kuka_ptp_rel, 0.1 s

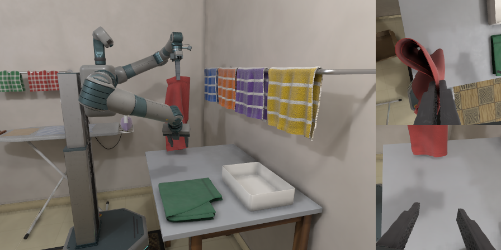R joints 60 91 -82 120 117 -43 -61, 448 -375 999, 24 63 -74, 94 -35 0, 69. L joints 110 18 -75 96 113 -100 84, 526 -6 1326, -1 -14 -99, -1 -99 14, 6. Torso joints 797. Base. Camera 199 -1506 1392, 25 94 -24, 97 -25 0

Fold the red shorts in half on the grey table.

; hold
